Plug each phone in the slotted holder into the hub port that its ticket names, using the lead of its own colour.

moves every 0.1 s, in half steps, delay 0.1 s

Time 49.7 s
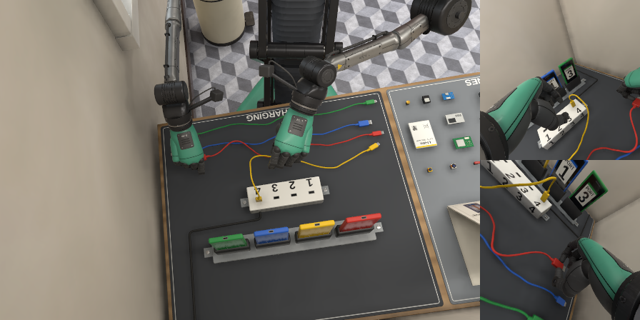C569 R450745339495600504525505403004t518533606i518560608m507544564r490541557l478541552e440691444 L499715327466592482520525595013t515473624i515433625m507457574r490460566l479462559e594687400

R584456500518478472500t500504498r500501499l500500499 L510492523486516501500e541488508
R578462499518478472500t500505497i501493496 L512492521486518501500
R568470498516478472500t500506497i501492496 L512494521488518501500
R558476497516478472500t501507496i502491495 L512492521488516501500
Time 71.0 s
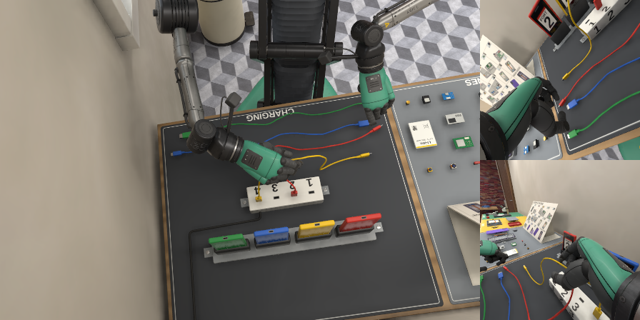C569 R510716325565573522561468427010t515528624i515563625m506543573r490540565l479539559e444687412 L562742367516599502487500599015t517475606i517433607m506456574r490460566l479461559e625674430

Ri500501500
Lm500501500
Lr500500499
hold
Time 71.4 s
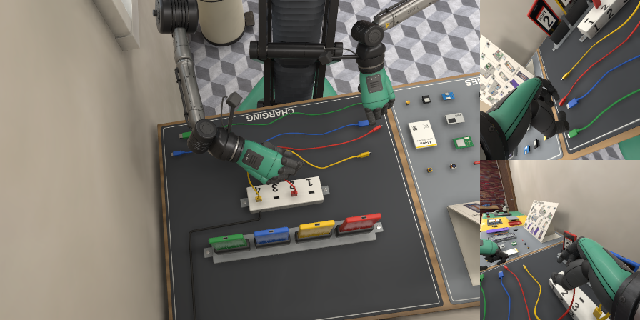C569 R510716326564574522561468428013t515527624i515566625m506543574r490540566l479539560e444687412 L563742367517599502488500599015t517474606i517432608m506456574r490460567l479461560e626674430

hold
hold
hold
hold
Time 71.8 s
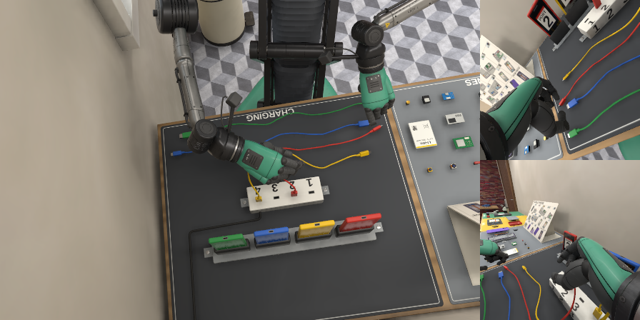C569 R510716326564574522561468428013t515527624i515566625m506543574r490540566l479539560e444687412 L563742367517599502488500599014t517474606i517432608m506457574r490460566l479461560e626674430

hold
hold
hold
hold
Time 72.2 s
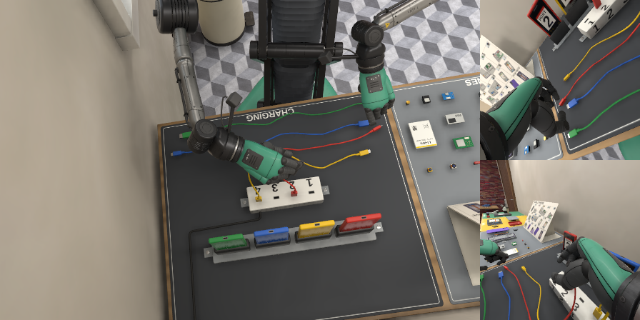C569 R510716326564574522561468428013t515527624i515566625m506543574r490540566l479539560e444687412 L563742367517599502488500599014t517474606i517432608m506457574r490460566l479461560e626674430

hold
hold
hold
hold
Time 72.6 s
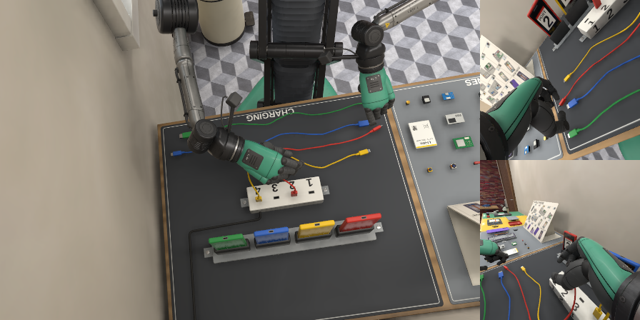C569 R510716326564574522561468428013t515527624i515566625m506543574r490540566l479539560e444687412 L563742367517599502488500599014t517474606i517432608m506457574r490460566l479461560e626674430

hold
L500510498
L501524494498498498500
L503540492
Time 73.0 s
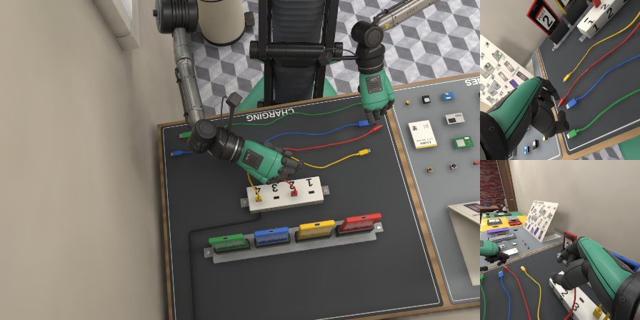C569 R510716326564574522561468428013t515527624i515566625m506543574r490540566l479539560e444687412 L563743367517599502488500599014t517474606i517432608m506457574r490460566l479461560e625674430

L503550490
L501546492e487512493
L500536496
L500522504
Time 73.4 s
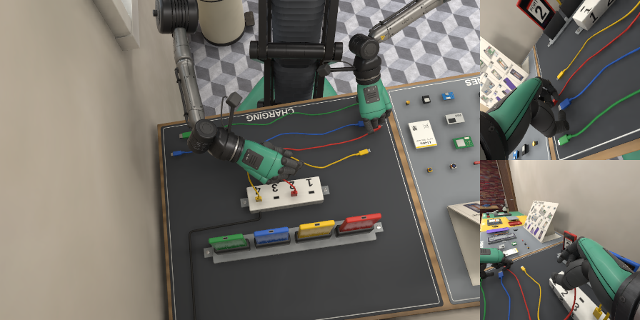C569 R510716326564574522561468428013t515527624i515566625m506543574r490540566l479539560e444687412 L563753365518598501487501599014t517474606i517432608m506457574r490460566l479461560e622677430

L499514510
L497508516
L497508516
L497506514
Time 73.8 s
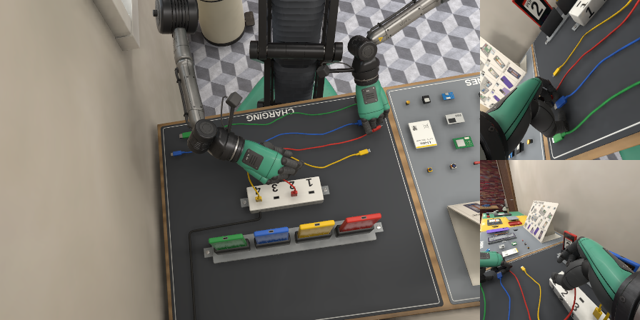C569 R510716326564574522561468428013t515527624i515566625m506543574r490540566l479539560e444687412 L563756367518598501487501599014t517474606i517432608m506457574r490460566l479461560e621677430

L499504508
L501504506
Li500501500
hold
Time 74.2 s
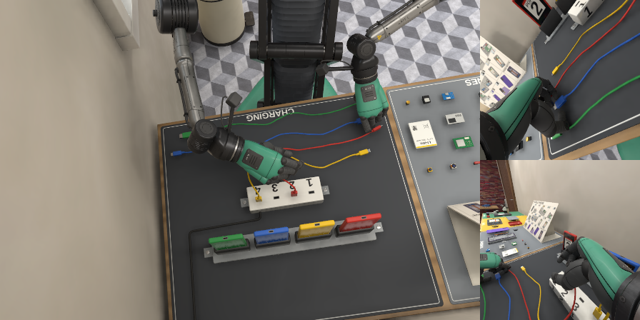C569 R510716326564574522561468428013t515527624i515566625m506543574r490540566l479539560e444687412 L563756368518598501487501599014t517474606i517432607m506457574r490460566l479461560e621678431

hold
Lt500495500i500504501
hold
Li500504501
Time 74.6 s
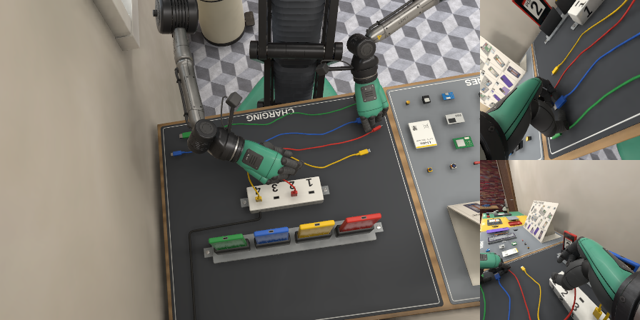C569 R510716326564574522561468428013t515527624i515566625m506543574r490540566l479539560e444687412 L563756368518598501487501599012t517472606i517434607m506457574r490460566l479461560e621677431

Li501504500
L500504502i500505500
Lt500499500
Lt500498500i500504501
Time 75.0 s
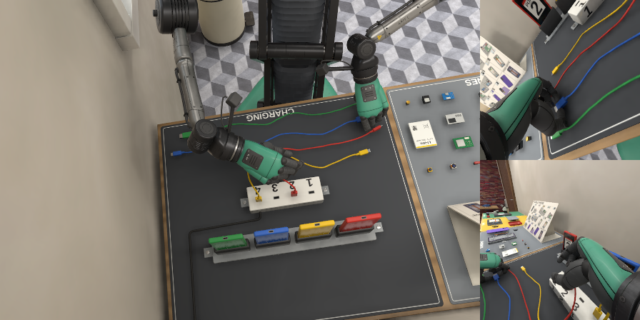C569 R510716326564574522561468428013t515527624i515566625m506543574r490540566l479539560e444687412 L563756368518598501487501599006t517469606i518438607m506457574r490460566l479461560e621677431

Lt501497500i501504501
Lt501499499i500501500l500500499
Lt501496498i501504498m500500498r500500498l500500497
Lt501493496i501507496m500500497r500500497l501500497
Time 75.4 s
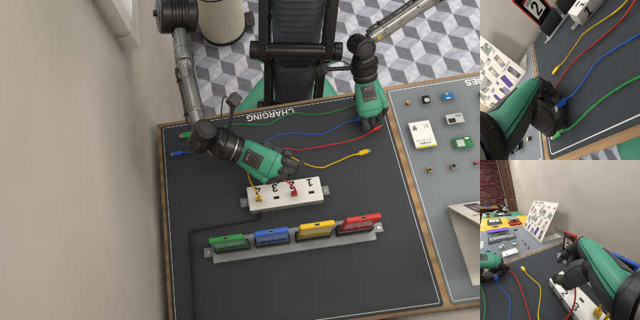C569 R510716326564574522561468428013t515527624i515566625m506543574r490540566l479539560e444687412 L563756368518598501487501599005t517468607i518439608m506457574r490460566l478461560e621678431

Lm500500497r500500497
Lt501492496i501508497m500500497r500500497l501499497
R502498502 L502498502m500500497r500500497
R504498504500500498500 L500492502m500500497r500500497
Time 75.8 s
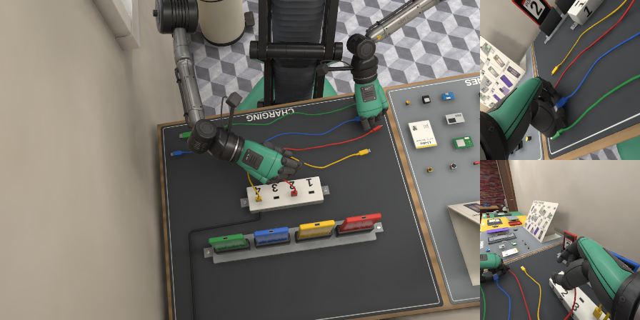C569 R510716326564574522561468428013t515527624i515566625m506543574r490540566l479539560e444687412 L563756368518598501487501599004t517467606i518440607m506457570r490460562l479460556e621678431

R509500505498498498500 L500480498t500493497i501507497m500500497r500500497l500500498
R513500507 L497470492502502504500t501496498i501504498m500500497l500500498
R515498509498498498500 L493464487507504511500t500497499i500503499m500500497r500499497l500500498
R517498508498498498500 L486462479512508519500m500500497l500499498
